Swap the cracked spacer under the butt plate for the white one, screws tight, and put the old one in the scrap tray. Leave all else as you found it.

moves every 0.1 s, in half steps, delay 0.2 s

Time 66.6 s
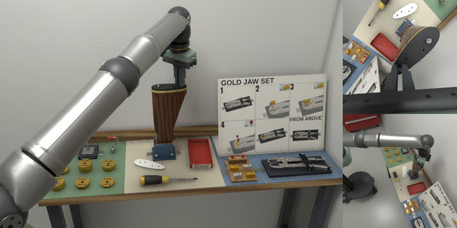C530 R504631522503600505410500544008e465585438

R500500497495384493500
R500500497495384493500
R500500497495384493500
R500500497495384496500
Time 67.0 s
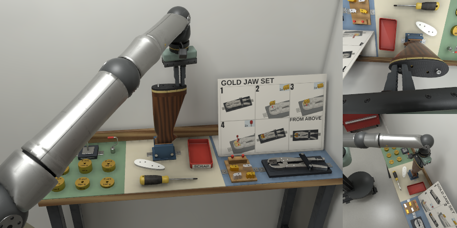C530 R504631522503600505409505458008e465586438

R500500497495382496500
R500500497495382493500
R500500497497384495500e509504495
R500500497497384495500
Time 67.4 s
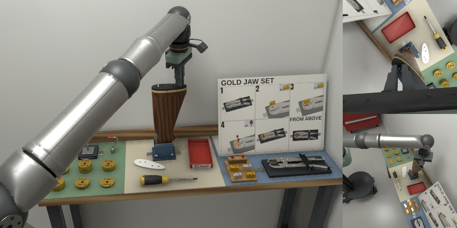C530 R504631522503600505476505403008e465587438

R501500498497382495500
R501500498497390495507
R501500498498434496500
hold
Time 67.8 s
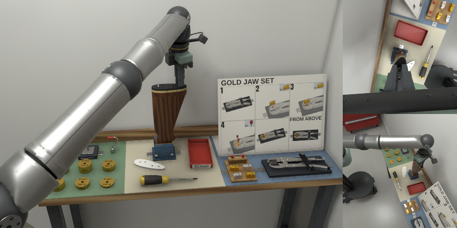C530 R504631522503600505559502419015e466588438

hold
hold
R500500500500550503500
R499500502503598505500
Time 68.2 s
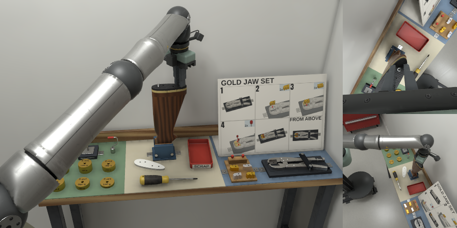C530 R504631522503600505566501425015e467587437

R499500502503614505500
R501500498503616505500
R499500502503616505500
R500498500503616505500
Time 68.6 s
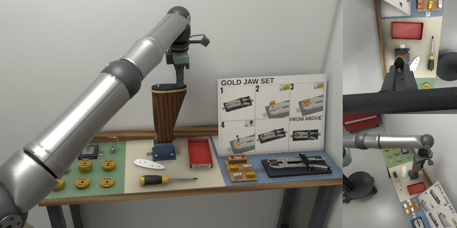C530 R504631522503600505491505400015e466587438

R498500499503618505500e500502503
R498500499503618505500
R501500498503618505500
R500498500503616505500
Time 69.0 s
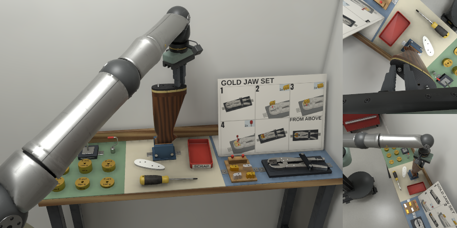C530 R504631522503600505417505445015e465587438

R500502500502616507500
R500502500502618507500
R499500502503618505500
R500498500503616505500
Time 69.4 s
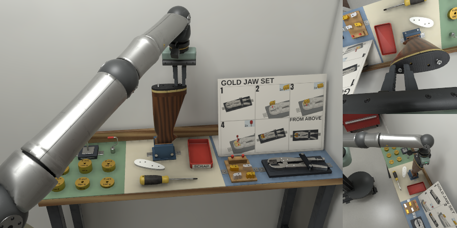C530 R504631522502600504405501530015e464587439

R501500498503616505500
R500502500503618505500e505494494
R500500500503618505500
R500500500503616505500
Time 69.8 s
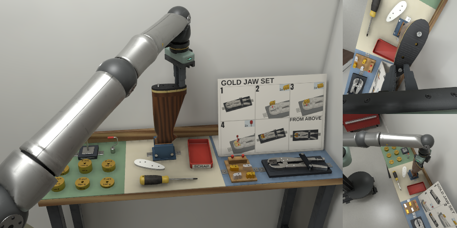C530 R504631522503600504463497593015e464586439

R499500502503616505500
R500498500503618505500
R500500500503618505500
R500500500503616505500
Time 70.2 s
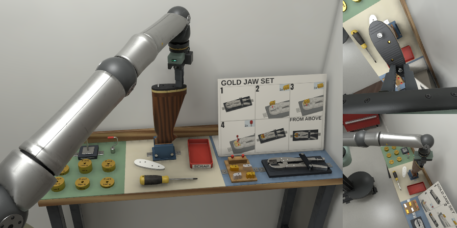C530 R504631522503600504550495587015e463586439

R500500500503616505500
R500500500502608504492
R500500500500566503500
R500500500500514500500
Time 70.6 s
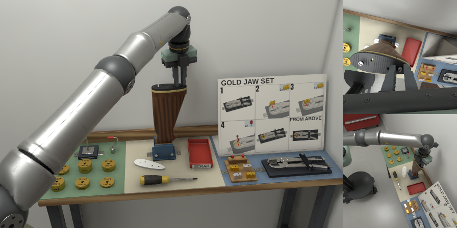C530 R504631522503600504598496518008e462585440

R500500500500454497500
R500500500498408496497
R498500499497388495500e512502497
R498500499497384495500
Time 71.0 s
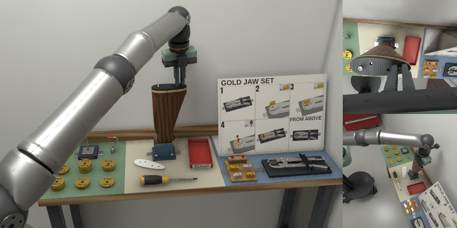C530 R504631522503600505590495543008e462585439

R498500499495382496500
R498500499495382496500
R498500499497384495500
R498500499497384495500
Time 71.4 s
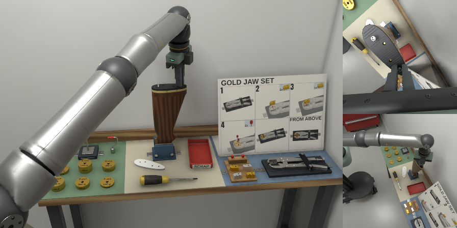C530 R504631522503600504523495597008e463586439

R498500499495382496500
R498500499495382496500
R498500499497382495500
R498500499497384495500
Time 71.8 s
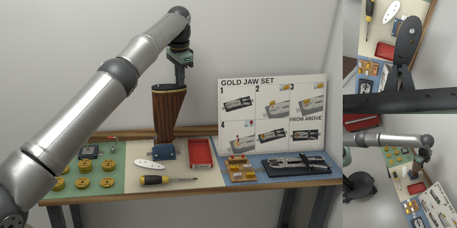C530 R504631522503600505438498579008e464586439

R498500499497384495500
R498500499495382493500
R500500497495382493500
R500500497497382495500
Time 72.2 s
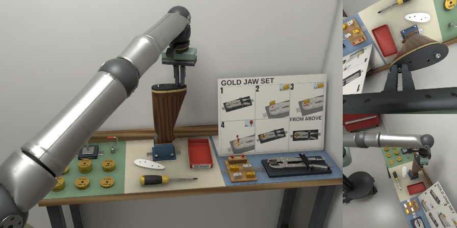C530 R504631522503600505400503501008e464586439

R500500497497384495500e510502498
R500500497495384493500
R500500497495384493500
R500500497497382495500
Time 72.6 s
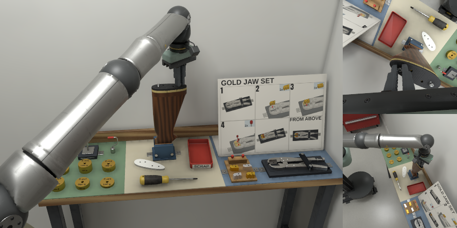C530 R504631522503600505436505423008e465587438

R500500497497382495500
R501500498497382495500
R501500498497384495500
R500500500497392495507
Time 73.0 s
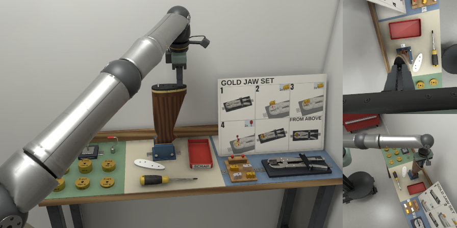C530 R504631522502600505521504402008e466587438

R500500500498434496500
R500500500498478499500
hold
hold
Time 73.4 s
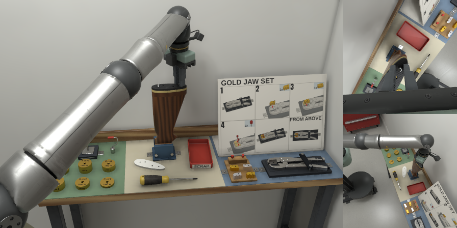C530 R504631522503600505566502425015e466588438

hold
hold
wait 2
R498500499502546501500
R498500499502592504500
